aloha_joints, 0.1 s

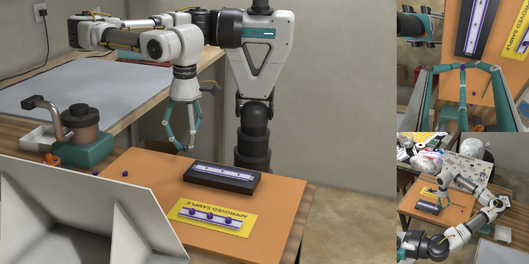R joints 101 48 -90 110 -85 93 -91, 462 -141 88, 0 0 -100, 89 -46 0, 11, tips 0 -12 199, 10 6 199, -11 6 199. Torso joints 300. Camera 1480 133 628, -88 -21 -42, -23 97 0
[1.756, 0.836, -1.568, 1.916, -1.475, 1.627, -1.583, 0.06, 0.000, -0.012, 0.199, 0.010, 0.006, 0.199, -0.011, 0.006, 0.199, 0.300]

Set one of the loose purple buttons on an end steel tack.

[1.755, 0.655, -1.571, 1.810, -1.469, 1.618, -1.648, 0.00, 0.000, -0.007, 0.197, 0.004, 0.003, 0.196, -0.004, 0.003, 0.197, 0.303]
